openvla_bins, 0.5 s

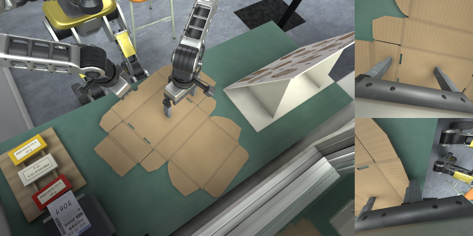R -174 -86 729, 13 23 96, -73 -63 25, 0. L 10 -51 744, -5 47 88, -68 63 -37, 110. Base. Camera 663, 11 -42 -90

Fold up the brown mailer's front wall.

141 131 109 115 144 126 0 128 128 128 128 128 128 255 128 128 128
